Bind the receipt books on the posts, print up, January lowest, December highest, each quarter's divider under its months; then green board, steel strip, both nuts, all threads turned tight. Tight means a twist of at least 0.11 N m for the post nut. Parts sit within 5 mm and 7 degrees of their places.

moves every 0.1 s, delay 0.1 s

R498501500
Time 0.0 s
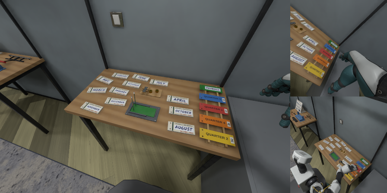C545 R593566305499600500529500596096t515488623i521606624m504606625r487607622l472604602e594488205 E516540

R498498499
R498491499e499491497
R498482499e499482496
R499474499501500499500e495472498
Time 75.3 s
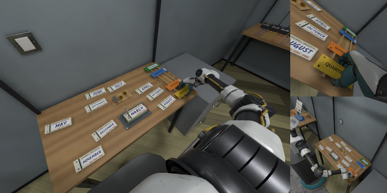C550 R580658397494600496440500580054t515511625i521580625m504580626r488579622l472580609e600585302 E466549

R503499497i500499500
R502495496t500505500i500498500m500499500l500498500
R502491496
R502485496m500498500
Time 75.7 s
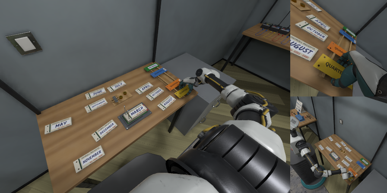C550 R580656396495600496440500580054t515511625i521580625m504580626r488579622l472576609e602583302 E466549

R503485496
R503490496
hold
hold
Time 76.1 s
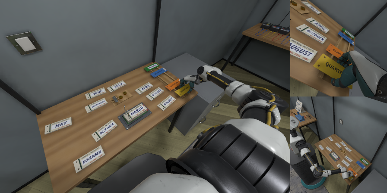C550 R580652396494600496440500580054t515511625i521580625m504579626r488579622l472576609e604579302 E466549

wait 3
R504500497
Rt499503500
hold
hold
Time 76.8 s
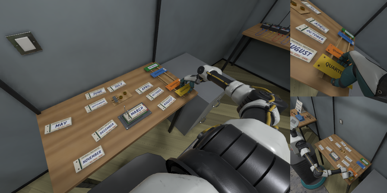C550 R580652397494600496440500580054t515511625i521580625m504579626r488579622l472576609e603579302 E466549

R492495499
R480490503
R465484505
R456483505
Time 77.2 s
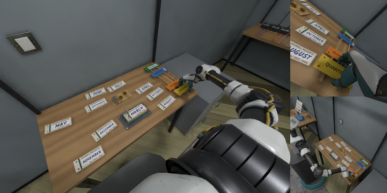C550 R574650398494600496440500580054t515511625i521579625m504579625r488579622l472576609e602582303 E466549

R450481502501499500500
R449481497
R451481488
R453482481
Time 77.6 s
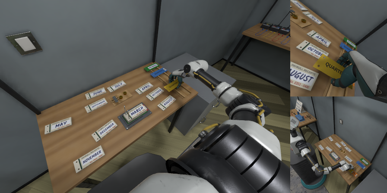C550 R553642400495600496439500579054t515511625i521579625m504579625r488579622l472576609e597589304 E466549

R455483474
R456484472
R458485469
R460485467
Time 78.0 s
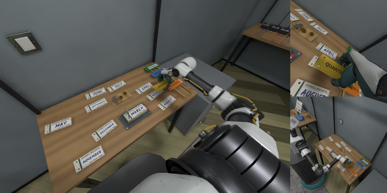C550 R533635390495600496439500579054t515511625i521579625m504579625r488579622l472576609e594595302 E466549

R463487462
R466488459500500500500
R467489456
R468489456
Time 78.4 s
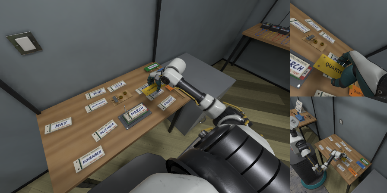C550 R516630376495600496438500579054t515511625i521579625m504579625r488579622l472576609e587606298 E466549

R468489455
R468491457
R474498464499499501500
R482505472
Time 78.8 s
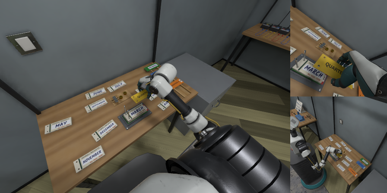C550 R501625358494600496439499579054t515511625i521579625m504579625r488579622l472576609e564624289 E466549

R493506484
hold
hold
hold
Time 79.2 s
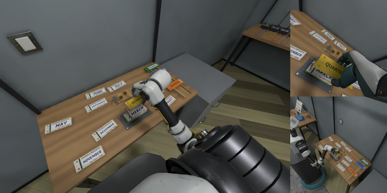C550 R497626353494600495438500578054t515511625i521579625m504579625r488579622l472576609e557627285 E466549

Rt501504500m500499500
R501501499
R497502497500501500500
R493503494
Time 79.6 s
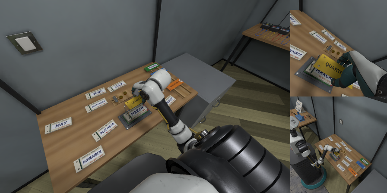C550 R497627352494600495438500578054t515511625i521579625m504579626r488579622l472576609e554628284 E466549

R492503493
R494503494
R499504497499500500500
R502507499
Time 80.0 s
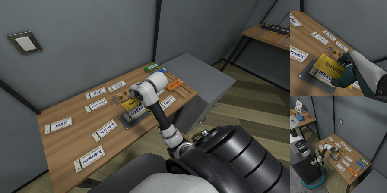C550 R493627350494600495438500579054t516511625i521579626m504579626r488579622l472576609e545631280 E466549

R504508501t499504500
R503507500
hold
hold
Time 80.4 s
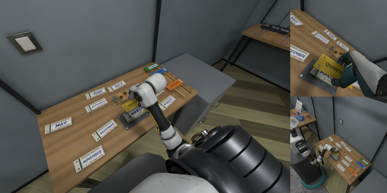C550 R493630350494600494438501579054t515511625i521579626m504579626r488579622l472576609e545631279 E466549

R503501501
hold
hold
R503506500501501500500
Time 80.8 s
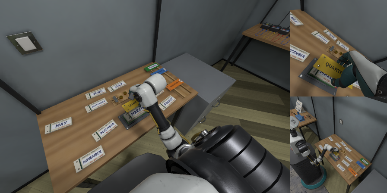C550 R493630350494600494438501579054t515511625i521579626m504579626r488579622l472576609e546631279 E466549

R503511500
hold
R504505500
hold
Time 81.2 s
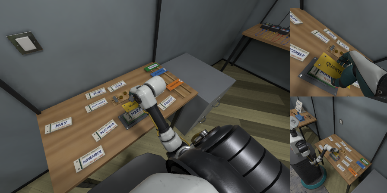C550 R493633350494600495439501579054t515511625i521579626m504580626r488578622l472576609e546632277 E466549

hold
hold
R502500500501500498500
R502499499503500496500
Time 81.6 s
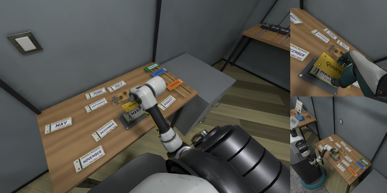C550 R493633350495600495439501579054t515511625i521580626m504580626r488578622l472576609e545632276 E466549

R501498499504500495500
R502499499504500496500
R502501499503500497500
R503502499
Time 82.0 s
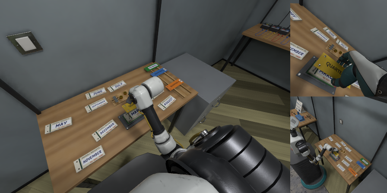C550 R493632350501600500439500579054t515511625i521580626m504580626r488578622l472576609e537632273 E466549

R503503500
hold
hold
hold
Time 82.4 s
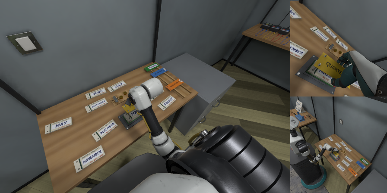C550 R493632350502600501439500579054t515511625i521580626m504580626r488578622l472576609e537632273 E466549

hold
hold
R503501500
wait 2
R503500500
R503499500
R503499501
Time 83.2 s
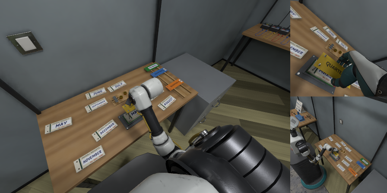C550 R494632350502600501439500579054t515511625i521580626m504580626r488578622l472576609e537632273 E466549

R503501501
R502502501
R501502499
hold
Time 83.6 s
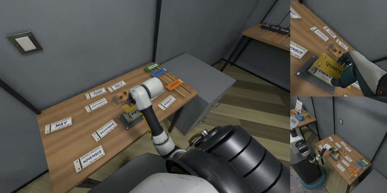C550 R493632350502600501439500579054t515511625i521580626m504580626r488578622l472576609e537632273 E466549

R503501498
R504501499
R505501500
R504502501
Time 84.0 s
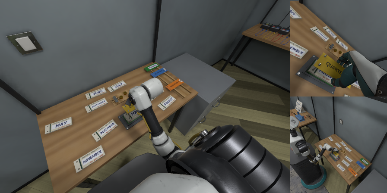C550 R494632350502600501439500579054t515511625i521580626m504580626r488578622l472576609e537632273 E466549

R503502502
R502502501
R502501500
hold
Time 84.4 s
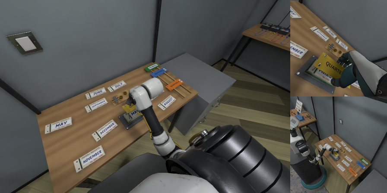C550 R494633350502600501439500579054t515511625i521580626m504580626r488578622l472576609e537632273 E466549

hold
R502500500
R502498500
R502499501
R502501501
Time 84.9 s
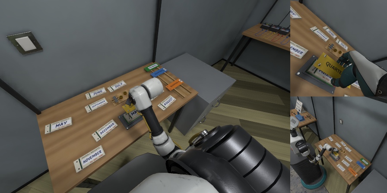C550 R494632350502600501439500579054t515511625i521580626m504580626r488578622l472576609e537632273 E466549

R501502501
R501502499
R502501498
R503501498
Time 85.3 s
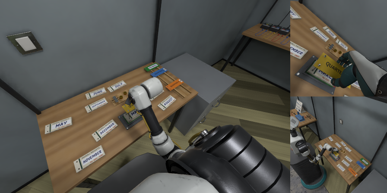C550 R493632350502600501439500579054t515511625i521580626m504580626r488578622l472576609e536632273 E466549

R504501499
R505502501
hold
R502501501
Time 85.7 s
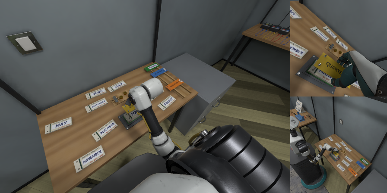C550 R494632350502600501439500579054t515511625i521580626m504580626r488578622l472576609e538632273 E466549

R501501501
R501502500
hold
hold
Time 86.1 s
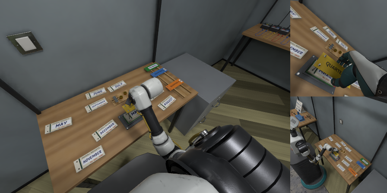C550 R493633350502600501439500579054t515511625i521580626m504580626r488578622l472576609e537632272 E466549

hold
R503499499
R503498499
R502499500
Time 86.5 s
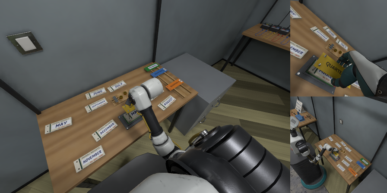C550 R493632350502600501439500579054t515511625i521580626m504580626r488578622l472576609e537632273 E466549

R502501501
hold
R501501500
R502501498
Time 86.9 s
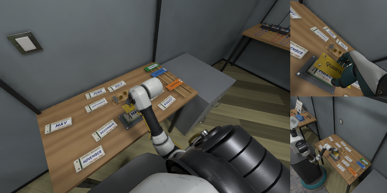C550 R493632350502600501439500579054t515511625i521580626m504580626r488578622l472576609e536632273 E466549

R503502498
R504502499
R504501501
hold
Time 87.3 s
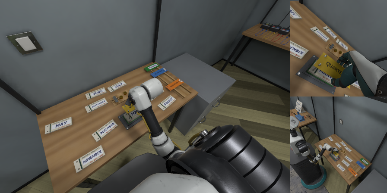C550 R493632350502600501439500579054t515511625i521580626m504580626r488578622l472576609e537632272 E466549

R503501501t501503500r500499499
R502502501
R502502500
hold
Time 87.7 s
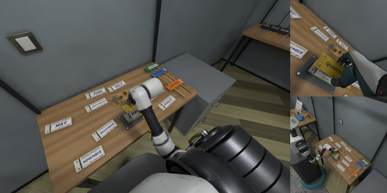C550 R493633350502600501439500579054t516511625i521580626m504580626r488577621l472576609e537632273 E466549

R502501499
hold
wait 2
R502501500
R501500500
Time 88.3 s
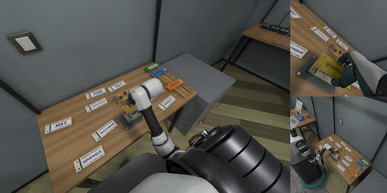C550 R493633350502600501439500579054t516511625i521580626m504580626r488577621l472576609e536632272 E466549

R501501500
R502502500
hold
Rt499504499
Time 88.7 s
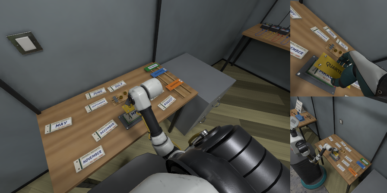C550 R493633350502600501439500579054t516511625i521580626m504580626r488577621l472576609e536632272 E466549

hold
hold
hold
R503501499
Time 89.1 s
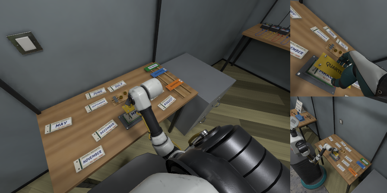C550 R493633350502600501439500579053t515511624i521580626m504580626r488578621l472576609e536632272 E466549

hold
R503501500
hold
hold
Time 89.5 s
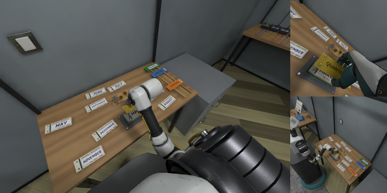C550 R493633350502600501439500579053t515511624i521580626m504580626r488578621l472576609e536633272 E466549

hold
R502510500500499500500
R502519499
R503526499501500499500
R503528499
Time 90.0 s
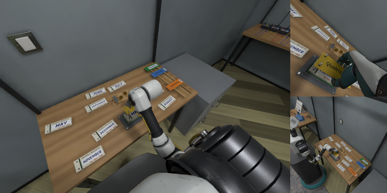C550 R493637350502600501438501578053t515511624i521580626m504580626r488578621l472576609e538633269 E466549

R502529500502500499500
R502529500
R502525500501500499500
R502521500501500499500t500502500
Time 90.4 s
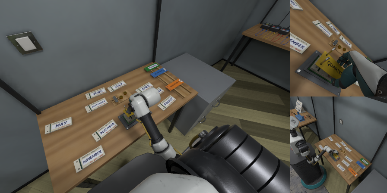C550 R493648350504600503438500578053t515512624i521580626m504579626r488578621l472576609e539634263 E466549

R501512500t500501500i500499500m499500500
R502507499t500499500i500501500m500501500r500501500l500501500
Rt500497500i500503500m500504500r500504500l500504500
Rt500495500i500506500m501506500r500506500l500506500
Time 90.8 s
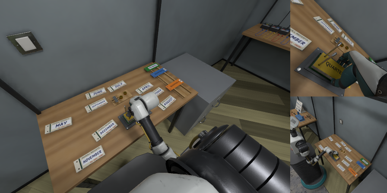C550 R493653350504600503438500578055t515511624i521581626m504580626r488578621l472576609e539634261 E466549

Rt500493500i500508500m500508500r500510500l501511500
Rt500496500i500506500
hold
R502496502l500503499
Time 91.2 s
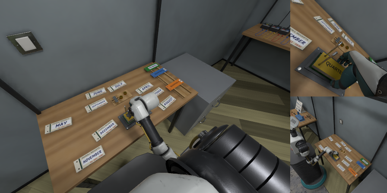C550 R493653350504600503438500578069t515505624i521588626m504588626r488588621l473588609e539634261 E466549

R503487504
R506484516
R510488533500500501500
R514494547499500501500t500501500
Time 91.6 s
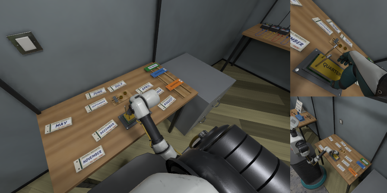C550 R494648354504600504438500578069t515505624i521589626m504589626r488588621l473590609e543633270 E466549

R515496552499499502500
R515496552
R515496551500499502500
R515496551
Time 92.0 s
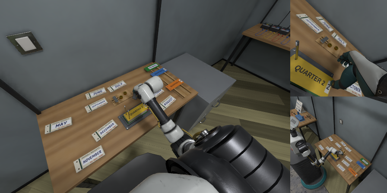C550 R499646374503600502437500578069t515505624i521589626m504589626r488588621l473591609e553626290 E466549

R515497551500500502500
R513497545500500502500
R511498535
R508499521
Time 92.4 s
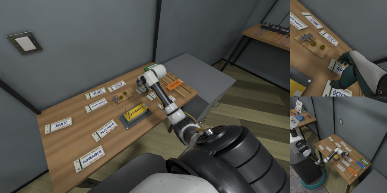C550 R504645394501600501436500577069t515505624i521589626m504589626r488589621l473591609e553618304 E466549

R505500509
R503500501500500500500
hold
hold
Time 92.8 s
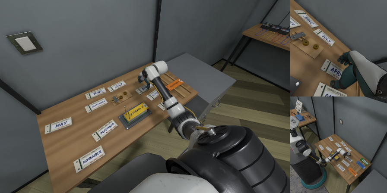C550 R505644398501600501436500577069t515505624i521589626m504589626r488589621l473591609e552617306 E466549

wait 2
Rt500499500i500501500
Rt500496501i500505501m500503500r500493500l500499501
Rt500490500i501509500m501508500r500470490l502482502
Rt500486499i502513499m502514500r502454466l506455490
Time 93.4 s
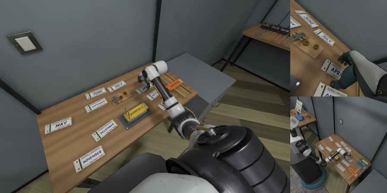C550 R505644398501600501436500577077t515501625i522594626m504592626r488578620l473586610e552617306 E466549

Rt500487498i502509499m502514500r502461450l507449465
Ri501508499r502482457l503470452
Rl501492464
Rl499503485
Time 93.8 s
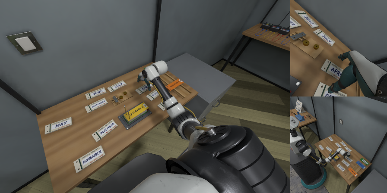C550 R505644397501600501436500577096t515488623i523605625m506605626r490540568l478538566e552617306 E466549

Rr500500498l501500496
Rl501500498
Rl501500498
R504503503t500513502i500492501m500492500l500501498
R506510512t500517502i500488501m500489500
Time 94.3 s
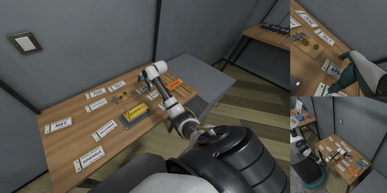C550 R505645398501600501436500577096t515490623i523602626m506604626r490540566l479539561e552617306 E466549

R507517519500500501500t500515501m500489500l500500499
R507522520t500509500i501496498m500489500
R506522515t500503500i501495499m500495500
R505514508t500502500i500498500m500496500
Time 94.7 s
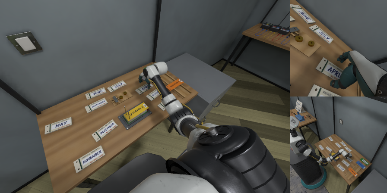C550 R507652405500600500436500577070t515506625i524591626m506590626r490540566l478539560e549614310 E466549

R503505502i500496500m500496500
Rt500503500i500501500m500499500r500500499l500500499
Rt500499500m500499500r500501500l501500500
Rt500501500i500501500m500499500
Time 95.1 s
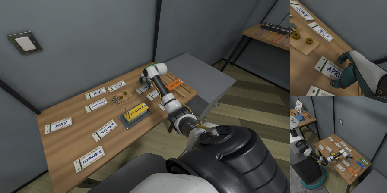C550 R507653406500600501436499577067t515507625i524589626m506588626r490540566l479539560e548614310 E466549

Rt500499500i500501500
Rt500501500
Rt500503500i500500499m500499500r500500498l500500498
Ri500499500r500500497
Rt500499500i500500499r500499500l500500499
Ri500497500r500500502l500500501
R502500498r500500502
hold
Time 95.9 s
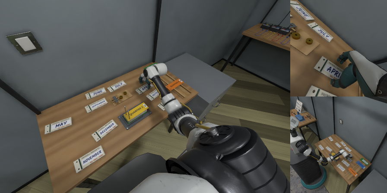C550 R507653406500600501436499577065t515508625i524588625m506586626r490540566l479539559e548614310 E466549

hold
hold
R502509500
R501516500
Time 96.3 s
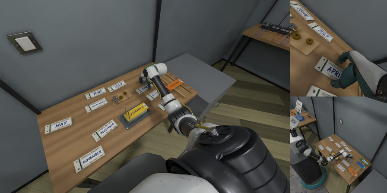C550 R507654406500600501436499577064t515507625i524586625m506586626r490540566l479539559e548614310 E466549

R501520499
R501516499t500504500i500495500m500495500
R503511499t500510500
R503505499500500501500i500495500m500495500
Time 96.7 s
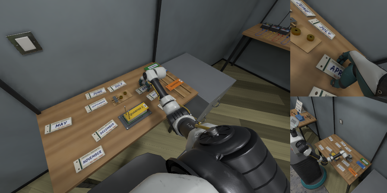C550 R507660406500600501436499577058t515510625i524583625m506583626r490540566l479539559e546615309 E466549

Rt500503500i500495500m500495500
Rt500498499i500495500m500495499
Rt500502499i500498500m500498499r500500499
Rt501508499i500498500m500497499r500500497l500500497
